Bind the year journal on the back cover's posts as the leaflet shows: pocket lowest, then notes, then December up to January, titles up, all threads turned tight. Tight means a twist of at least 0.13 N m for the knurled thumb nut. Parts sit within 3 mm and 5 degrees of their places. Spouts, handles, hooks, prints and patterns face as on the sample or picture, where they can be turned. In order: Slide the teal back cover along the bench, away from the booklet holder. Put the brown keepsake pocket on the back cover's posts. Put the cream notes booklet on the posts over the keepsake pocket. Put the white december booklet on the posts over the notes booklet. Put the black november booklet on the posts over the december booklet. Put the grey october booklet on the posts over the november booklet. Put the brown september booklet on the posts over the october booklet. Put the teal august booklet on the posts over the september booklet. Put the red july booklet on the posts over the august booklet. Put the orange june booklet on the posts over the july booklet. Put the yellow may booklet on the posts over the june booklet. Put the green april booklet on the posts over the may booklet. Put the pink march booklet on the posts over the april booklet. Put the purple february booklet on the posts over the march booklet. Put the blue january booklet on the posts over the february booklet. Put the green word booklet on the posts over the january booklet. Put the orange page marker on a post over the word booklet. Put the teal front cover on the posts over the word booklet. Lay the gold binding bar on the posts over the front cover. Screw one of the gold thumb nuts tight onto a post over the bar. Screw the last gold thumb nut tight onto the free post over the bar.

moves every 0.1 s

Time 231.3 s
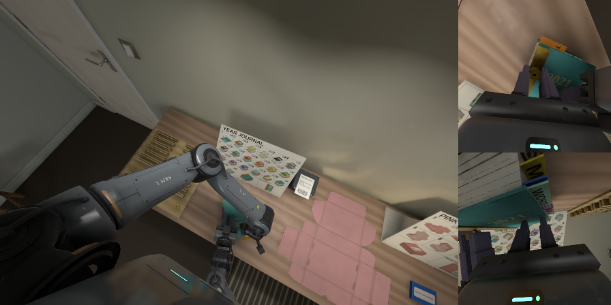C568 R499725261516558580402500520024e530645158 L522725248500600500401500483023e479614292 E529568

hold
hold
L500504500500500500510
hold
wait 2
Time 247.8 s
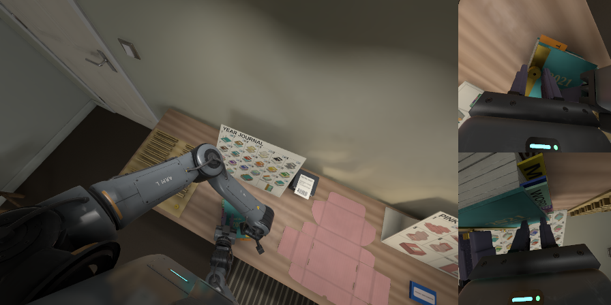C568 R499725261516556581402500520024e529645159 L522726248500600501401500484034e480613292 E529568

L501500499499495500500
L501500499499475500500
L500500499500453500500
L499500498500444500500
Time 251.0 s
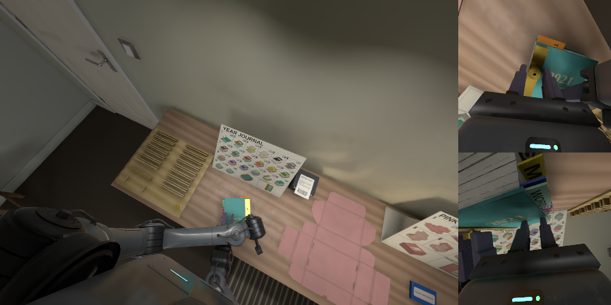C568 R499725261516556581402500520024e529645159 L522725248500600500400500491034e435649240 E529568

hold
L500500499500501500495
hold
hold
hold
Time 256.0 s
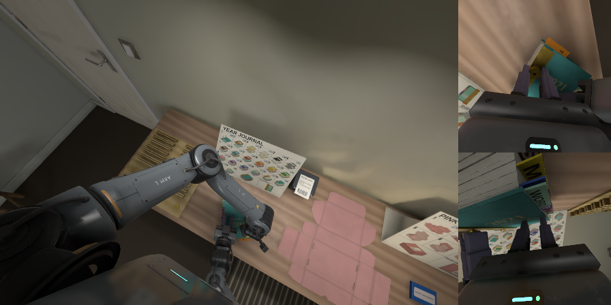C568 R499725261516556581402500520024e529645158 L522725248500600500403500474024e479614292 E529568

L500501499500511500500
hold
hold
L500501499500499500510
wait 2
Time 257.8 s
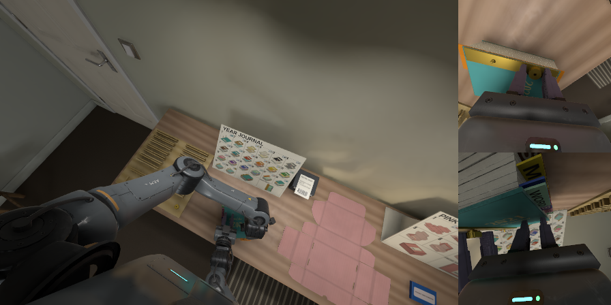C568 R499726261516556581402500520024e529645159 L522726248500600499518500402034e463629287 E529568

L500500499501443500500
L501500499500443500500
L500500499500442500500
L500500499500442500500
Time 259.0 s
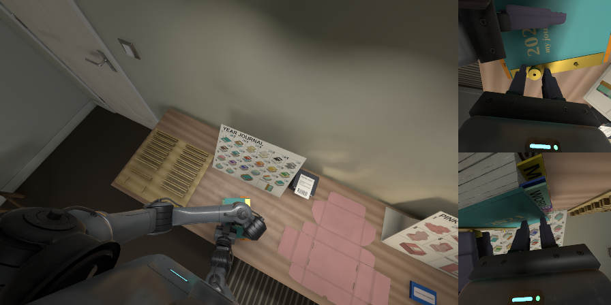C568 R499725261516556581402500520024e529645158 L522725248499600500530500595034e439648255 E529568

L501500499500443499500
L500500500501443500500
L501500499501443500500
L500500499500443500500
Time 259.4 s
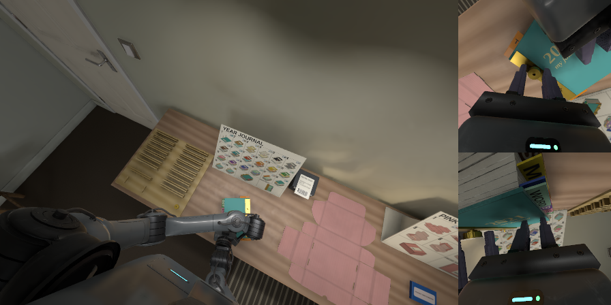C568 R499725261516556581402500520024e529645158 L522726248500600500445500583034e435649248 E529568

L500500499500443500500
L500500500501443500500
L501500500501443500500
L500500499500456500500
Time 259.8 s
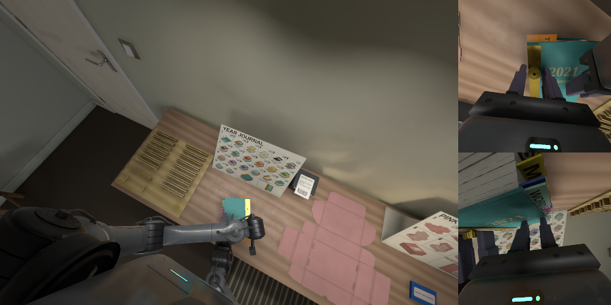C568 R499725261516556581402500520024e529645158 L522725248500600500401500510034e435649242 E529568

L500500499500479500500
hold
hold
hold
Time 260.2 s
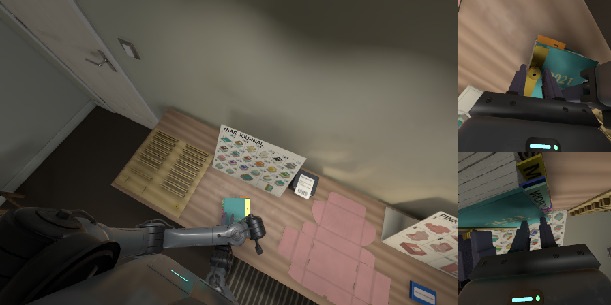C568 R499725261516556581402500520024e529645158 L522725248500600500400500491034e435649240 E529568

L500501500500501500495
hold
hold
L500500499500500500495
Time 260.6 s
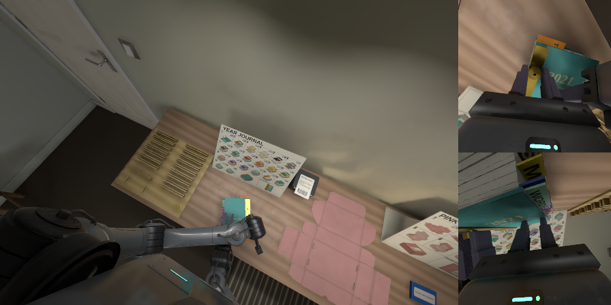C568 R499725261516556581402500520024e529645158 L522726248500600500400500492026e435649240 E529568

L500500499500500500495
L500500500500500500495
L500500500500500500495
hold
L500500500500512499500
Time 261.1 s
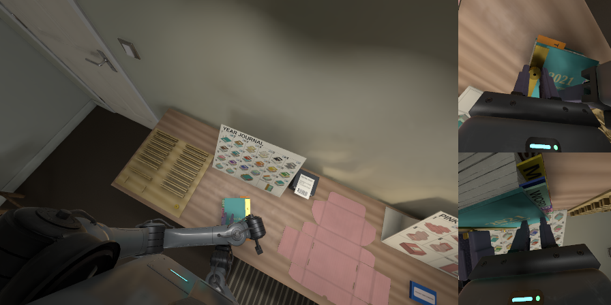C568 R499725261516556581402500520024e529645158 L522726248500600500400500492024e435649240 E529568

L500500500500534499500
L500500500500549500500
L500500500500554500500
L500500500500555499500
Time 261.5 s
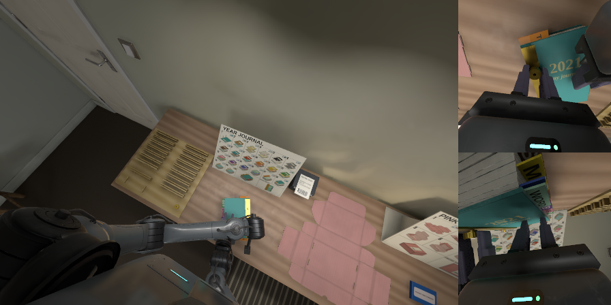C568 R499725261516556581402500520024e529645158 L522726248500600500416500554024e434649244 E529568

L500500500500554499500
L500500500500554500500e505498518
L500500500500555500500
L499500500500555499500
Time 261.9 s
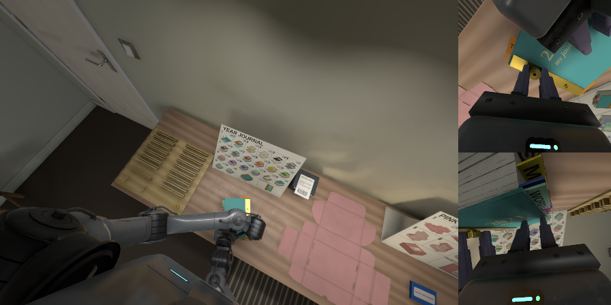C568 R499725261516556581402500520024e529645159 L522726248500600500482500598024e437649251 E529568

L499500500500554499500
L499500500500542500500
L499500500500520500500
L499500500500506500500
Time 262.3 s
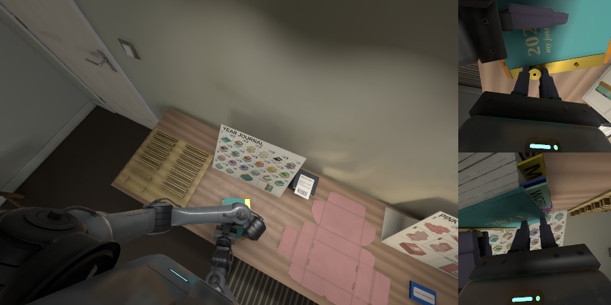C568 R499725261516556581402500520024e529645159 L522726248501600500539500592024e439648257 E529568

hold
hold
L499500500500523500500
L500500500500546500500
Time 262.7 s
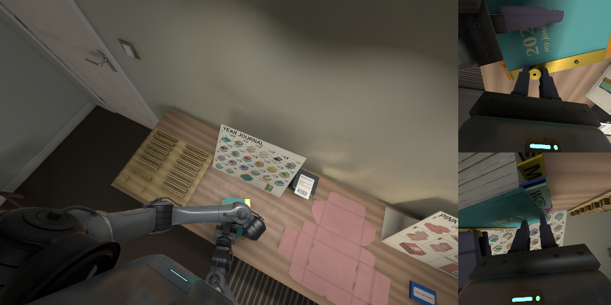C568 R499725261516556581402500520024e529645159 L522726248500600500553500585024e441647259 E529568

L500500500500553500500
L500500500500554500500
L500500500500555500500
L500500500501555500500
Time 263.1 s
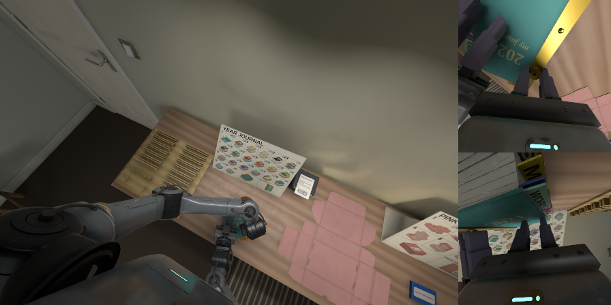C568 R499725261516556581402500520024e529645159 L522726248500600499598500520024e448643270 E529568

L500500500501555500500
L500500500500555500500
L500500500499556500500
L500500500500552500500
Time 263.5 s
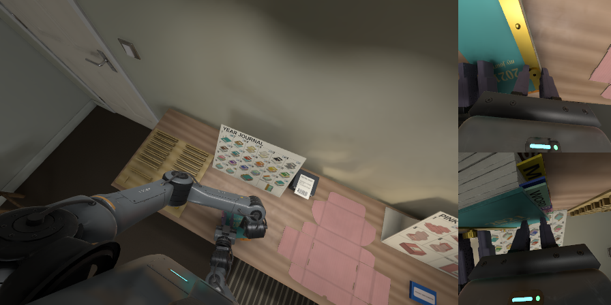C568 R499725261516556581402500520024e529645159 L522726248500600500582500442024e456636280 E529568

L499500499500533500500
L499500499500513500500
hold
hold
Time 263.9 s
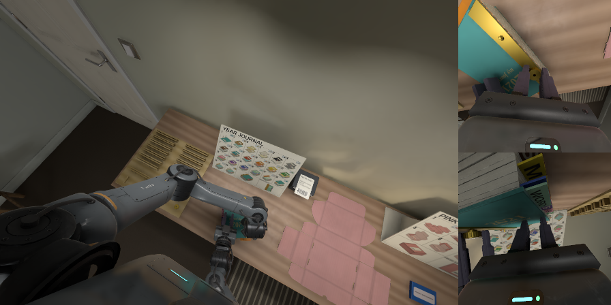C568 R499725261516556581402500520024e529645159 L522726248500600500562500421023e459634283 E529568

L499500499500501500514
hold
hold
hold
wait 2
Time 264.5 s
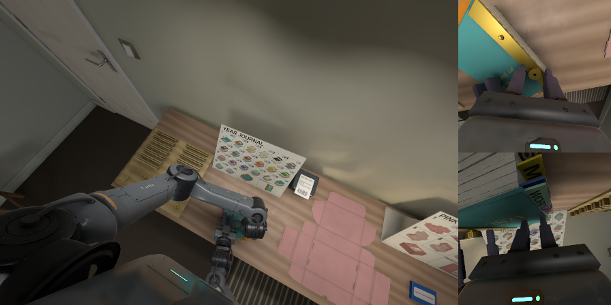C568 R499725261516556581402500520024e529645159 L522726248500600500561500421038e459634283 E529568

L500498500
L499495500500499500500
R502506498 L496490504500495500500
R502505498 L490485510500490500500
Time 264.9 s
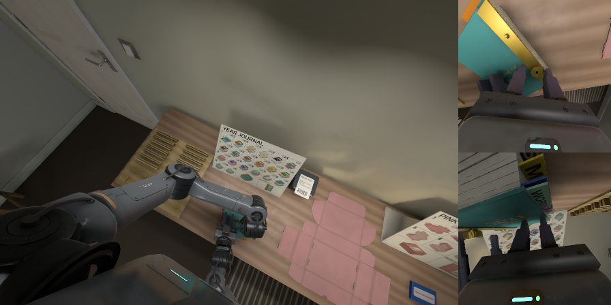C568 R499725261516557581402500520024e529645159 L521722249500600500565500424038e457634284 E529568

R501504498 L483484521500482500500
R500503498 L476487534499472501500
R500502499 L471492544499464501500
L469497551500459500500
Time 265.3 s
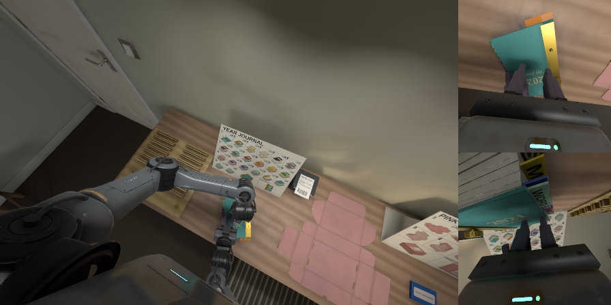C568 R499725261516558580402500520024e529645158 L510717265500600499592500462038e444634290 E529568

L466501550501458500500
L462503542500460500500
R501501499 L456505528500464500500
L449508513500468500500
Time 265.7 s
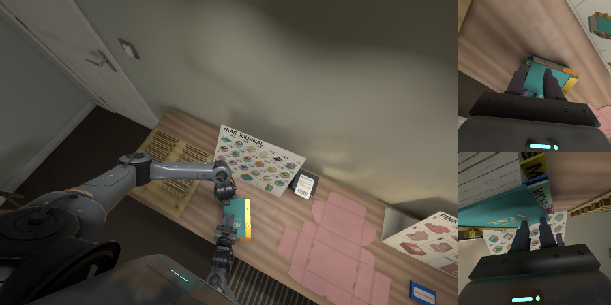C568 R499725261516558580402500519024e530645158 L492719282500600500598500520038e422633293 E529568

L443510500500471500500
L439511493500473500500
L438512489500473500500
L438512488500474500500
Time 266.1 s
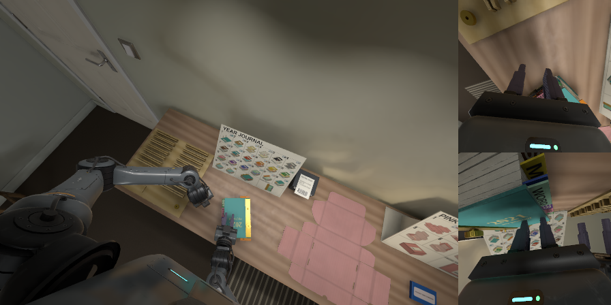C568 R499725261516558580402500519024e530645158 L465724278500600500581500559038e396628288 E529568

L438512488500475500500
L437512488500474500500
L441511489500476500500
L449509491500479500500
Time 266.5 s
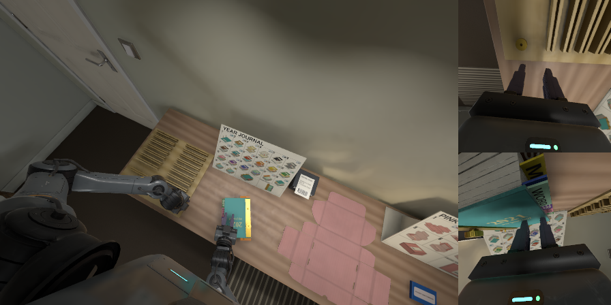C568 R499725261516558580402500519024e530645158 L438729274500600500554500584038e375616282 E529568

L461507493500483500500
L474505495500489500500
L486503497500494500500
L495502499
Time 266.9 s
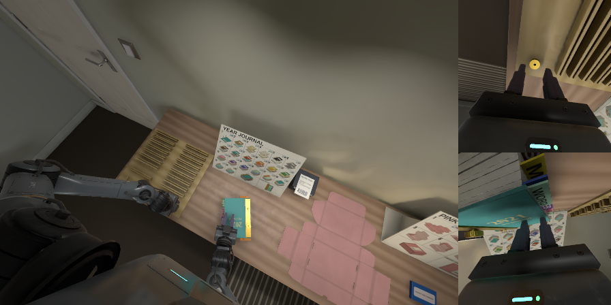C568 R499725261516558580402500520024e530645158 L428730272500600500540500592038e368610279 E529568

hold
hold
hold
L500502500
L500506499
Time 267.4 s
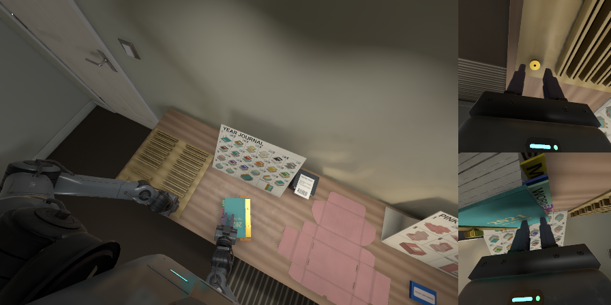C568 R499725261516558580402500520024e530645158 L428731272500600500540500592038e368610279 E529568

L500511499
L500514499
L500516500
L500516500
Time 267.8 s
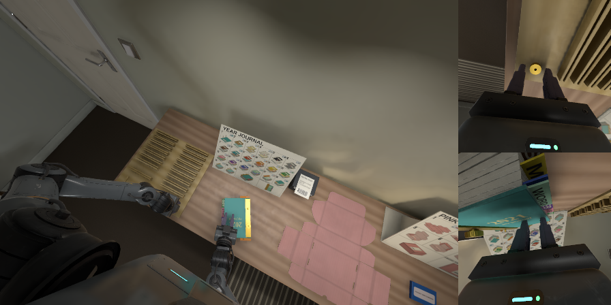C568 R499725261516558580402500520024e529645158 L428737272500600500540500591038e370614278 E529568

L500512500
L499507500
hold
hold
